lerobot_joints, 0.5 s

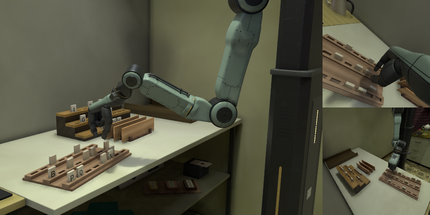R joints -42 5 113 -22 -84 30, 503 302 106, 6 0 -100, 99 14 6, 7, tips 20 38 149, 21 75 150, 8 52 89, -13 49 79. Torso joints 647. Base. Camera -456 1198 477, 59 -78 -20, -80 -60 1
{"j1.pos": -42.3, "j2.pos": 5.2, "j3.pos": 113.2, "j4.pos": -21.6, "j5.pos": -83.9, "j6.pos": 29.7, "grip.pos": 6, "thumb_x.pos": 19.6, "thumb_y.pos": 37.7, "thumb_z.pos": 148.9, "index_x.pos": 20.9, "index_y.pos": 75.2, "index_z.pos": 150.4, "middle_x.pos": 8.3, "middle_y.pos": 52.3, "middle_z.pos": 89.4, "ring_x.pos": -13.2, "ring_y.pos": 48.6, "ring_z.pos": 79.4, "t1.pos": 646.9, "forward.pos": 0.0, "left.pos": 0.0, "turn_left.pos": 0.0}

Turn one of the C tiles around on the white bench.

{"j1.pos": -51.0, "j2.pos": 1.8, "j3.pos": 112.6, "j4.pos": -25.0, "j5.pos": -83.0, "j6.pos": 37.0, "grip.pos": 6, "thumb_x.pos": 19.5, "thumb_y.pos": 37.9, "thumb_z.pos": 148.9, "index_x.pos": 20.9, "index_y.pos": 75.1, "index_z.pos": 150.4, "middle_x.pos": 8.2, "middle_y.pos": 52.2, "middle_z.pos": 89.4, "ring_x.pos": -13.2, "ring_y.pos": 48.6, "ring_z.pos": 79.5, "t1.pos": 646.9, "forward.pos": 0.0, "left.pos": 0.0, "turn_left.pos": 0.0}
